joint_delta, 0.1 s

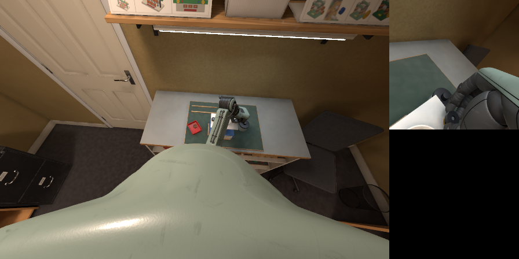R joints 18 15 102 -30 -93 48, 575 -256 175, 1 0 -100, 27 -96 0, 15, tips 19 39 148, 31 74 149, 8 74 149, -13 52 67. Torso joints 833. Camera 95 3 915, 47 2 -88, 4 -100 0

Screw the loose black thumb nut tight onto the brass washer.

R474551424427406678485t501511497i499494498m500496498r500500500
